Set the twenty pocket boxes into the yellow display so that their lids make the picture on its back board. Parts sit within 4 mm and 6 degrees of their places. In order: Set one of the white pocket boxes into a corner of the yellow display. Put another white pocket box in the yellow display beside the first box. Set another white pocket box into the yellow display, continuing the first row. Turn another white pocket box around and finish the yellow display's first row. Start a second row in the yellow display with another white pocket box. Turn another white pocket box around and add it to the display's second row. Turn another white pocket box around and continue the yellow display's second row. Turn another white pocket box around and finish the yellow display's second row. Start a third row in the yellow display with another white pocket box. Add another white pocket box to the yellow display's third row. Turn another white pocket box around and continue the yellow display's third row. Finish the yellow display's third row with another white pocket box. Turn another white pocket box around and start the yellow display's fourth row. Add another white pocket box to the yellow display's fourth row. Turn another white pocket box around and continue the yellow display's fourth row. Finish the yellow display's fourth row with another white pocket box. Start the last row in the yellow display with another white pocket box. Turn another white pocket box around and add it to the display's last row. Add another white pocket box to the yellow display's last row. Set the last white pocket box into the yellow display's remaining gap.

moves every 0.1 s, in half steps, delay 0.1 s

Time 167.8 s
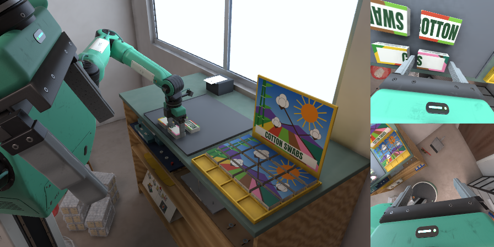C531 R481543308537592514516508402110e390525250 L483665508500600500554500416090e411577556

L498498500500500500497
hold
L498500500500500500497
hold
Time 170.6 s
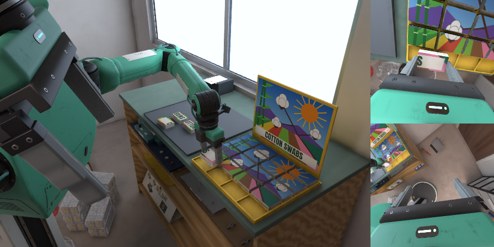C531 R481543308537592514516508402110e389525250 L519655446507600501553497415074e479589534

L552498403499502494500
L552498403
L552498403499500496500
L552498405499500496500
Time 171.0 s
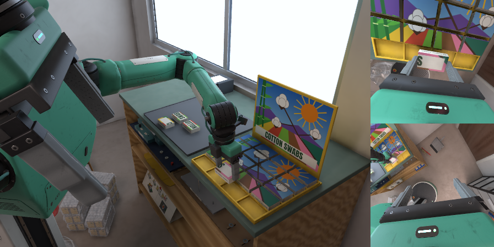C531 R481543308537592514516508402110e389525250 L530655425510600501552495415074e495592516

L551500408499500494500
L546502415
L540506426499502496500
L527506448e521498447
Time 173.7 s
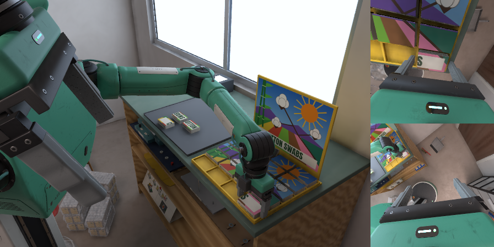C531 R481543308537592514516509402110e389525250 L544665401499600500551500414090e509598487

L496494501
L496480503500498500500
L495464509500494500500
L489460528500482500500
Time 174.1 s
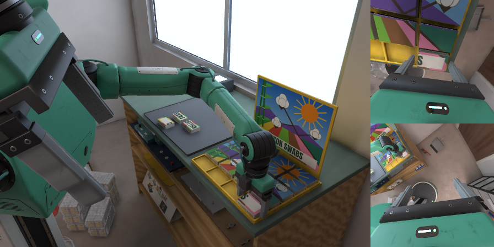C531 R481543308537592514516509402110e389525250 L544664401499600500551501414090e510597487

L479464553500468500500
L469476577500452500500
L461488592500442500500
L457496603500436500500
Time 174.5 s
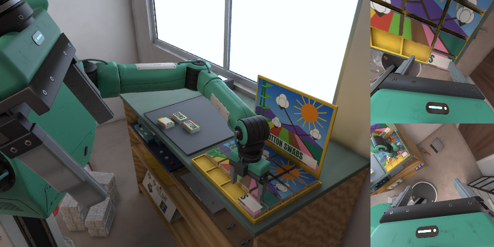C531 R481543308537592514516509402110e389525250 L540656411499600500569501428090e506594497

L456498605500432500500
L456498605500432500500
L456500605500432500500
L454500606500432500500
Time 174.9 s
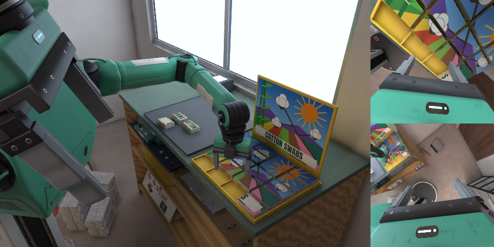C531 R481543308537592514516509402110e389525250 L531656433500600499595500468090e494594517

L454500606500432500500e419484581
L456498605500432500500
L455498603500432500500
L455500603500432500500
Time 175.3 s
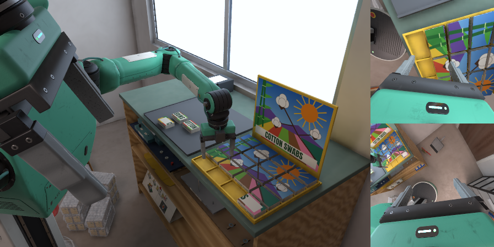C531 R481543308537592514516509402110e389525250 L522656455500600499598500518090e476591535

L456500605500432500500
L456498605500432500500
L453498604500432502500
L455498603500434502500
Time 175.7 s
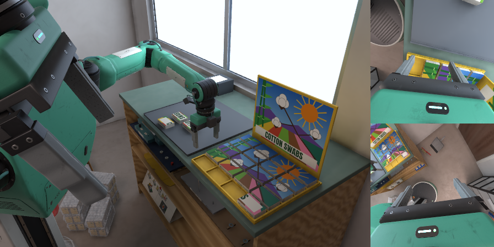C531 R481543308537592514516509402110e389525250 L513656477501600499577500563090e454588548

L456498605500432500500
L456498605502432500500
L453498604502432500500
L455498603500434500500
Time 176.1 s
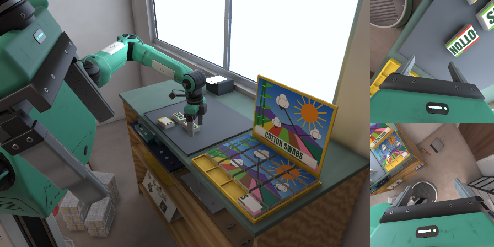C531 R481543308537592514516509402110e390525250 L504656499500600500537500593090e432582555

L453498604500434500500e411476504
L453500604500432500500e416482499
L455500601500432500500e422482496
L458502593500440500500e436484493
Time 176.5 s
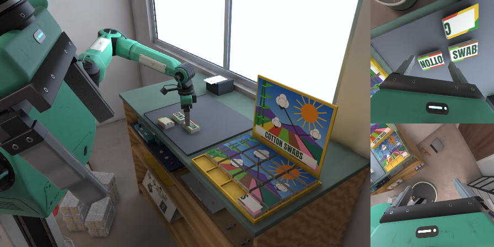C531 R481543308537592514516509402110e390525250 L495656521500600500488500599090e412576556

L463502580502448500500e452488494
L476504557502464500500
L484502535500478500500
L491502516500490502500
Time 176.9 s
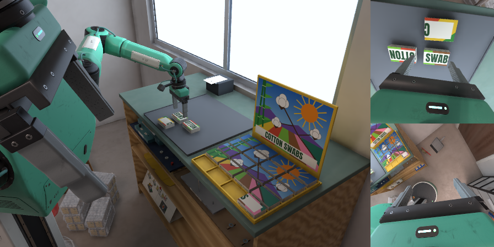C531 R481542308537592514516508402110e390524250 L488657538501600500452500588090e401573555

hold
hold
hold
L498498498
hold
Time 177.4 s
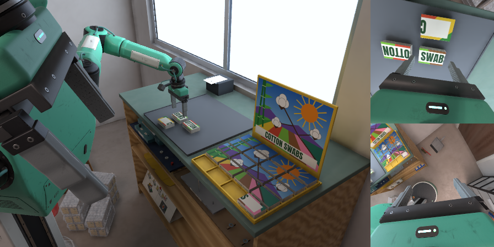C531 R481543308537592514516508402110e390524250 L487657540500600500448500585090e400573555

L499498496
L499498494
hold
hold
hold
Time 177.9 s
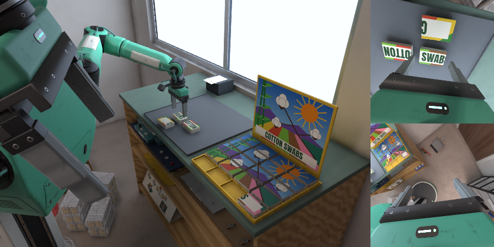C531 R481543308537592514516508402110e390524250 L487657539500600500448500586090e400573555

L498512500
L498528500
L498534498
L500528498500500498497
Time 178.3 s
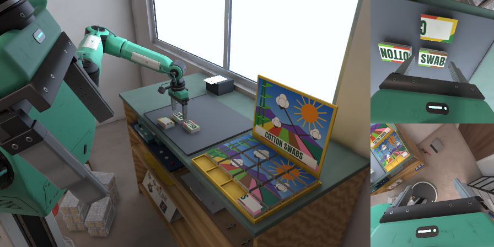C531 R481543308537592514516508402110e390524250 L487661539499600500448500585090e402573555

L500514498
L498502500
L498498498500500500497
hold
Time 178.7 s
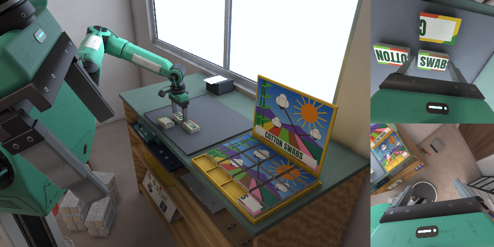C531 R481543308537592514516508402110e390524250 L487664539500600500448500585084e403573555

L498498498500500500497
hold
L498498500500500500497
hold
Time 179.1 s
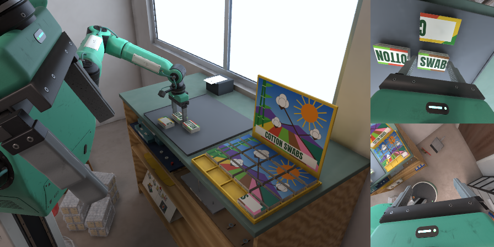C531 R481543308537592514516508402110e390524250 L487665539500600500448500585078e403573555

L498498500500500500497
hold
L498498498500500500497
hold
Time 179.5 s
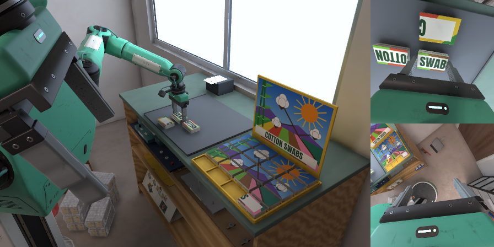C531 R481543308537592514516508402110e390524250 L487665539500600500448500585075e403573555

L498498498500500500497
L500494498
L500476498
L501456492502504500500
L506452475502518500500e496504499
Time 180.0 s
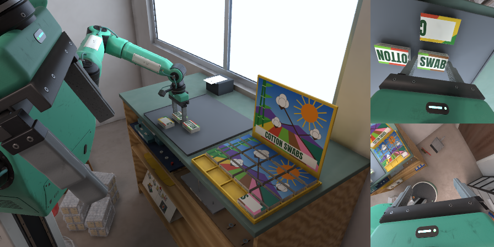C531 R481543308537592514516508402110e390525250 L487663539500600500448500585074e403573555

L516458452500536502500e517512503
L526472428501552504500e538516507
L534484415500564502500e560514506
L536496406503570504500e576520505
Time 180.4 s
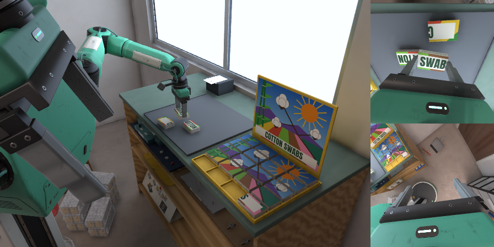C531 R481542308537592514516508402110e390524250 L490654530499600501470499595074e405574556

L535498402503572504500
L535496400502574502500
L535498402502574502500
L535498402502574502500
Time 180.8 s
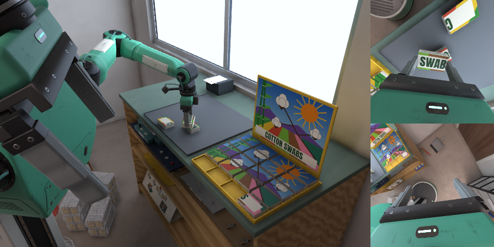C531 R481543308537592514516508402110e390525250 L498654510498600503522497597074e422579556

L537498402504574501500
L537498400504574499500
L537498402504572499500e604526467
L537498402504572499500e601520464
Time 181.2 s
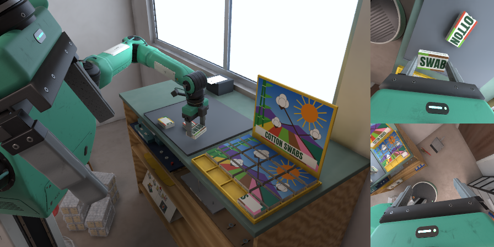C531 R481543308537592514516508402110e390525250 L506654490500600507570495571074e443585552

L537498402504572499500e602518456
L537500402502574500500
L537498402502574498500
L537496400504574497500
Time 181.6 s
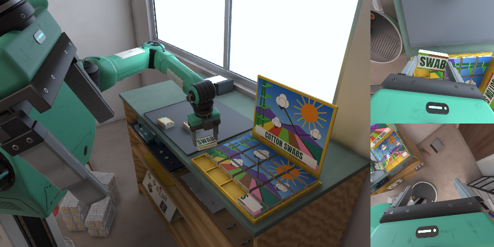C531 R481543308537592514516508402110e390525250 L514654469504600508597494525074e464590543

L537496400503572495500
L537498402501572496500
L537500402502574498500
L537500400501574496500e570502427
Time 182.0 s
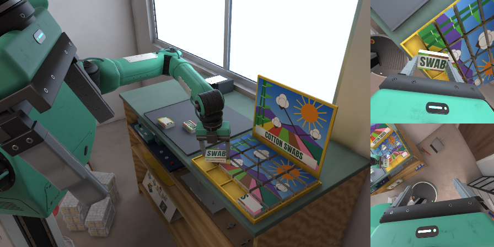C531 R481543308537592514516508402110e389525250 L523654448511599506596491472074e482593530

L535500402501572496500
L533502411499566496500
L527506424499556496500
L519506446499540496500
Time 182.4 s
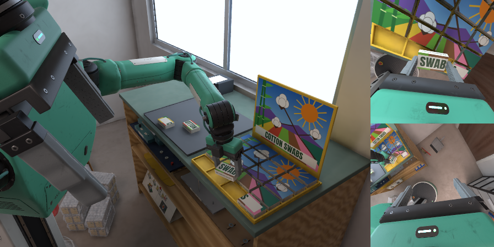C531 R481543308537592514516509402110e389525250 L531655428514599500568490428074e495594516

L511504468500526498500
L503502485
L499500496498504500500
hold
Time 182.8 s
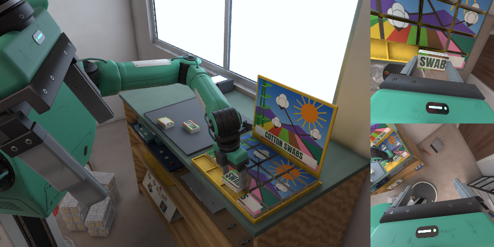C531 R481543308537592514516509402110e389525250 L534656419516599497551489415074e499595510

hold
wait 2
L498498502
L499498504
hold
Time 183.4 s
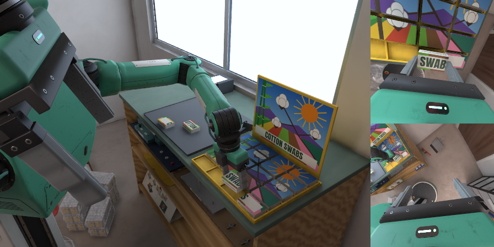C531 R481543308537592514516509402110e389525250 L534656419515599496551489415074e499595510

hold
hold
L498514502
L496530503502500500500
L496528503
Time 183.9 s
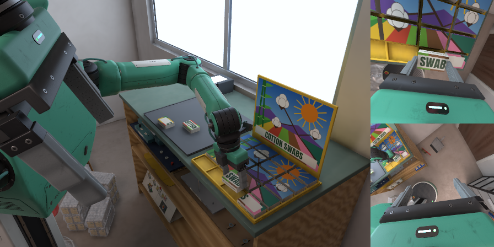C531 R481543308537592514516509402110e389525250 L534657419515599496551489415074e499595510

L498514500
L496508501
L492508501498500502500
L494510503492502512500
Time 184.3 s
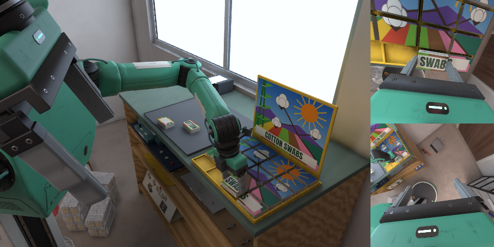C531 R481543308537592514516509402110e389525250 L533662419515599497551490415074e499597510

L501510504487502521516
L501506504489502516500
hold
L498498500
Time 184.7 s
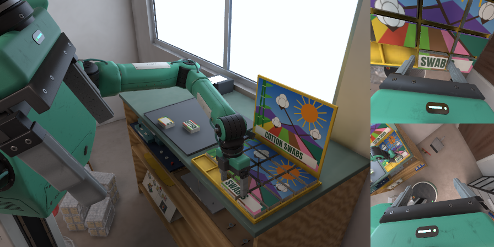C531 R481543308537592514516509402110e389525250 L533664420505599490551489415090e497599511

L498496500
L498482502
L495468509502500500500
L489464530
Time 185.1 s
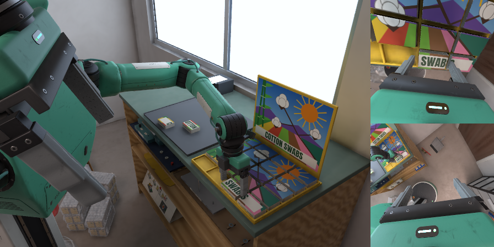C531 R481543308537592514516509402110e389525250 L533662420505599490551489415090e497599512

L481470552
L471480578502500502500
L466488595
L464494606502500502500e428482578
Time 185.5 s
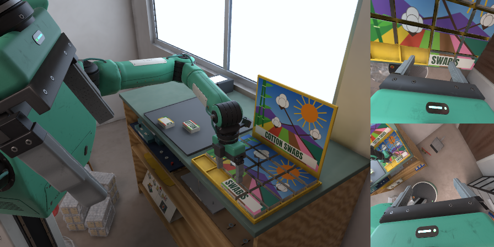C531 R481543308537592514516509402110e389525250 L530657430505600491551490415090e491595520

L461498611502500502500e422478575
L461500611505498503500
L462500608
L462498608504500501500
